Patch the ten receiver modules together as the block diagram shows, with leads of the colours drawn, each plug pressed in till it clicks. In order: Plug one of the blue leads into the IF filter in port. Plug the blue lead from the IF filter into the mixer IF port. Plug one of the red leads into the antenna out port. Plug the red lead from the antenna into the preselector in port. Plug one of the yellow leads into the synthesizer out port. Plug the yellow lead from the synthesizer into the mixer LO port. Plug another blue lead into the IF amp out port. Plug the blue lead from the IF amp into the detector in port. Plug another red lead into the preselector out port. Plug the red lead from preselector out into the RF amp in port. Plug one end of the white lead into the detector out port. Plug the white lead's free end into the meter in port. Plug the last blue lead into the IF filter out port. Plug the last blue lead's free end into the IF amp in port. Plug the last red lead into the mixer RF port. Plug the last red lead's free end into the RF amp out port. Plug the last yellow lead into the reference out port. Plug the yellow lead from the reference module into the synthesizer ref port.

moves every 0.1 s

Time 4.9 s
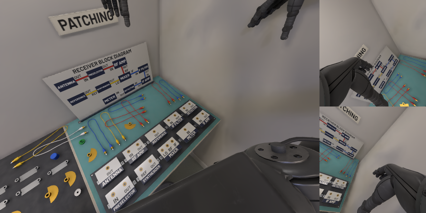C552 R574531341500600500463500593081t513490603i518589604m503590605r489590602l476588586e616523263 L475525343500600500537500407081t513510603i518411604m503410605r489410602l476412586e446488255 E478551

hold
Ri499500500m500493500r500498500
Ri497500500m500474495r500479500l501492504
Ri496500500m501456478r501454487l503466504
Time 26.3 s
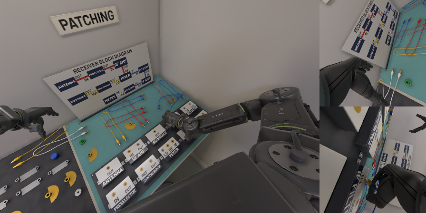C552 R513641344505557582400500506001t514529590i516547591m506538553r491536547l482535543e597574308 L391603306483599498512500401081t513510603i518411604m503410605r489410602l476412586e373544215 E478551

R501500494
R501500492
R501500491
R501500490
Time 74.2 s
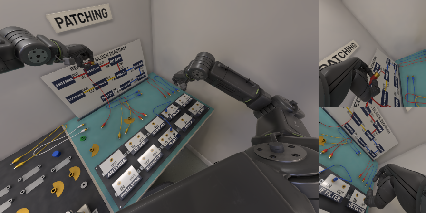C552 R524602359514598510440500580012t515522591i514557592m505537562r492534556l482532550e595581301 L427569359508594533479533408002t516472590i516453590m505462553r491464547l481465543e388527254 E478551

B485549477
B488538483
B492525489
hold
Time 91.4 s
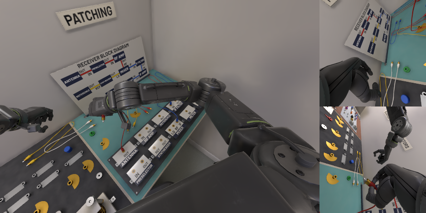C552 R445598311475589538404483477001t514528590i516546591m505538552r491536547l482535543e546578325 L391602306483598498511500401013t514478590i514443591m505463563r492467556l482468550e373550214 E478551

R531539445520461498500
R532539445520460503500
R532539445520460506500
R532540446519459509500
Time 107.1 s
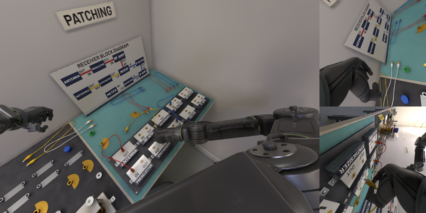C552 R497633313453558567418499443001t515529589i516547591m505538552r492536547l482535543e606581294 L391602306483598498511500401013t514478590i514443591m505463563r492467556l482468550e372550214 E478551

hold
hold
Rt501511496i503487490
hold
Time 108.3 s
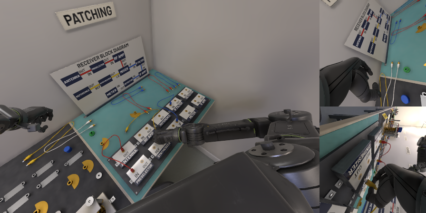C552 R496637313453557567418500443002t515528590i516546590m505538552r492536547l482535543e604584294 L391602306483598498511500401013t514478590i514443591m505463563r492467556l482468550e372550214 E478551

R502508497
R503505498
R502504499
R502503500
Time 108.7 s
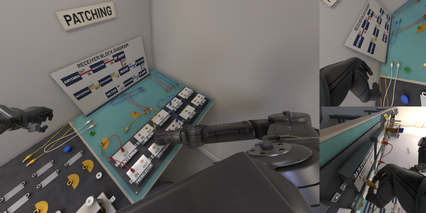C552 R496640313453557567418500443002t515528590i516546590m505538552r492536547l482535543e604586293 L391602306483598498511500401013t514478590i514443591m505463563r492467556l482468550e372550214 E478551

R503503499t501513494i502488492
R504501498
R505499496
R506499494
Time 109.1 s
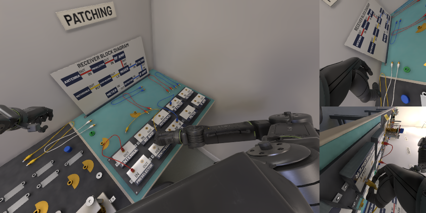C552 R497640313453557567418500443001t514528590i517547591m505538552r492536547l482535543e605586292 L391602306483598498511500401013t514478590i514443591m505463563r492467556l482468550e373550214 E478551

R507499493
R507500493
R507500493
R507501494
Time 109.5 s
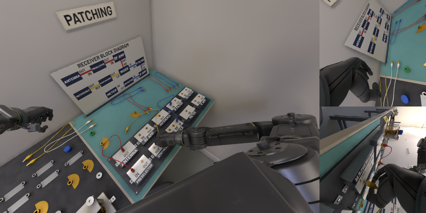C552 R499640311453557567418500443001t514529590i517547591m505538552r492536547l482535543e606585291 L391602306483598498511500401013t514478590i514443591m505463563r492467556l482468550e373550214 E478551

R507502494
hold
Rt503512494
hold
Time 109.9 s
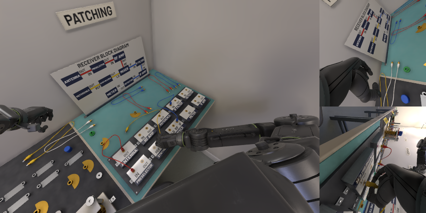C552 R500640310453557567418500443001t514529590i516548591m505538552r492536547l482535543e607585290 L391602306483598498511500401013t514478590i514443591m505463563r492467556l482468550e373550214 E478551

hold
hold
R503503500498500501500t505519488i504480484m500500501r500500501
R504504500497500503500t506528478i506474473
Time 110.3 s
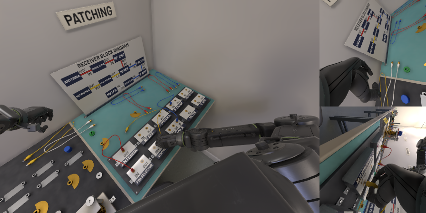C552 R500640310452557567418499443001t514529590i516547591m505538553r492536547l482535543e607585290 L391602306483598498511500401013t514478590i514443591m505463563r492467556l482468550e373550214 E478551

R505506501496500504500i507474473
R505507501497500504500t507529478i508473473r499501500
R504508500i508472472m500500499
R504508500t507526479
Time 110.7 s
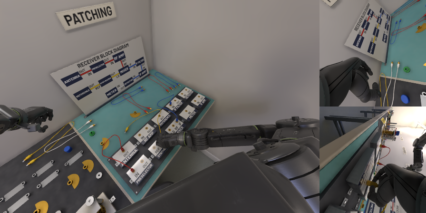C552 R500641310450557565418493443000t513532590i515550591m505538553r491536547l482535543e608585288 L391602306483598498511500401013t514478590i514443591m505463563r492467556l482468550e372550214 E478551

R503508500
R503507500
Ri509469471r500500499
R503507500t507525477i508469473
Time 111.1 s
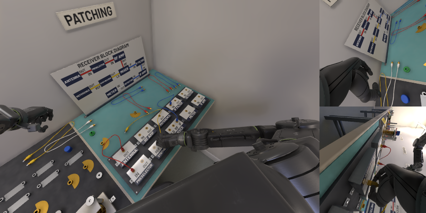C551 R501642311450557565418493443000t512533589i515551591m505538552r491536547l482535543e608586287 L391602306483598498511500401013t514478590i514443591m505463563r492467556l482468550e373550214 E478551

hold
hold
hold
hold
R500501500
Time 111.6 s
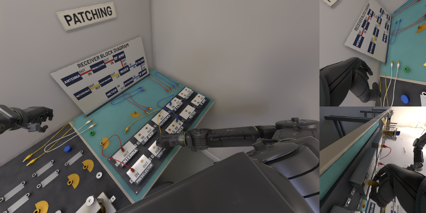C551 R501642311450557565418493443000t511535588i515552591m505538552r491536547l482535543e608586287 L391602306483598498511500401013t514478590i514443591m505463563r492467556l482468550e372550214 E478551

R499498500t509524481i508469475
R498497500t507517488i506474482m500499502r500500501l500500501
Rt504503498i502490495m500498506r500499503l500499502
Rt502490501i499504500m500499506r501497506l501498506
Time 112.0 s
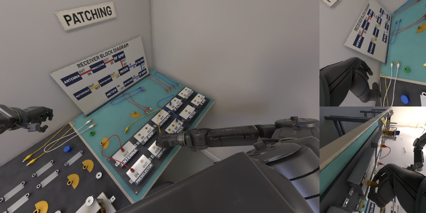C552 R500642310450558565418493443000t513532589i515550591m505537555r491536548l481535544e607586288 L391601306483598498511500401013t514478590i514443591m505463563r492467556l482468550e372550214 E478551

Rt501489502i499507501m500499506r500498506l501499504
R501500500t501489502i499508501m500500503
Rt500495501i499504500m500500503r500500503l500500501
Rt500499500i500501500m500500504l500500501
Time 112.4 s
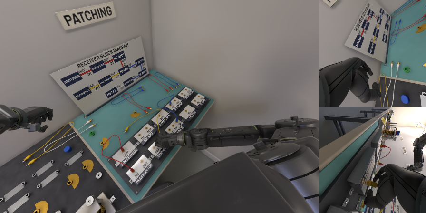C552 R500642310450557565418493443013t514521591i514558592m506536560r492534555l482534548e607586288 L391601306483598498511500401013t514478590i514443591m505463563r492467556l482468550e372550214 E478551

Ri500499500m500501504l500500501
R500499499t500501500m499501504
R500498499m499501504
R502495497m499501504l500499501
R503491495
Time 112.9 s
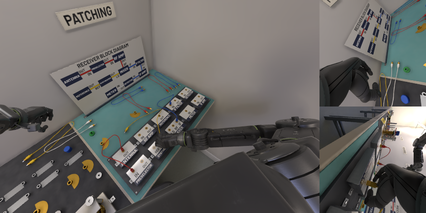C552 R500641310450557565418493443012t514522591i514557592m505536563r492534555l482534549e607585288 L391602306483598498511500401013t514478590i514443591m505464563r492467556l482468550e372550214 E478551

R504484492499502499500m500501502
R502475494497504498500m500500499
R491464514493509496500
R476457536489513493500m501500498e479490539
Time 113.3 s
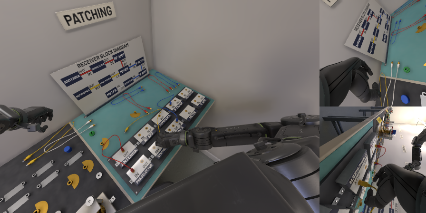C552 R501634310454560565416493447012t514522591i514557592m505537564r492534556l482533550e609581289 L391601306483598498511500401013t514478590i514443591m505463563r492467556l482468550e372550214 E478551

R457455541483519490500
R443457528478523488500m500500499
R441465506474527489500
R446475491472529492500e417531542
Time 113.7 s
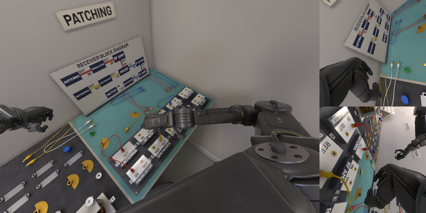C552 R488623320474576560406494466012t514522591i514557592m505537563r492534556l482533550e591587306 L391602306483598498511500401013t514478590i514443591m505464563r492467556l482468550e372550214 E478551

R447490495475530501500e426531525
R444504509479530510500
R443520521478530511500
R447533526472528508500
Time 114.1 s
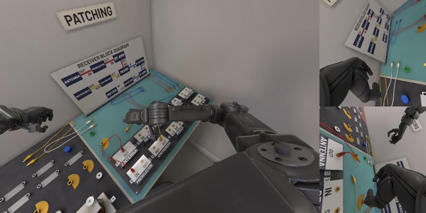C552 R468621321490592539401487506012t514522591i514557592m505537562r492534556l482533550e568598312 L391602306483598498511500401013t514478590i514443591m505464563r492467556l482468550e373550214 E478551

R457545523468525500500
R467551519468521494500
R479549512475515494500
R488542507484510497500
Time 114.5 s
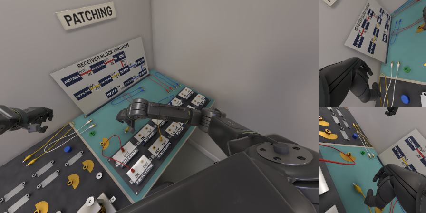C552 R455637326499600506406497534012t514522591i514557592m505537562r492534556l482533550e552604310 L391602306483598498511500401013t514478590i514443591m505464563r492467556l482468550e373550213 E478551

R496531503
R500522501
R502512501500501500500
hold
